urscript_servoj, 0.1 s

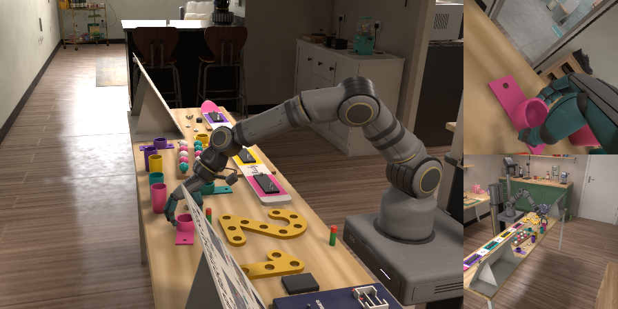R joints -9 38 -34 87 60 35 -59, 605 -106 28, 0 0 -100, 100 6 0, 45, tips 13 9 105, 18 66 105, 3 67 105. Torso joints 429. Base. Camera 761 880 589, -25 -90 -36, -97 26 2
servoj([-0.1594, 0.6710, -0.5981, 1.5255, 1.0418, 0.6078, -1.0362])
rq_move(112)
set_thumb([0.013, 0.009, 0.105])
set_index([0.018, 0.066, 0.105])
set_middle([0.003, 0.067, 0.105])
set_torso([0.429])
set_base([0.000, 0.000, 0.0000])

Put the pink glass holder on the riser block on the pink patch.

rq_move(160)
set_thumb([0.014, 0.016, 0.105])
set_index([0.018, 0.063, 0.105])
set_middle([0.003, 0.066, 0.105])
set_base([0.000, 0.000, -0.0001])
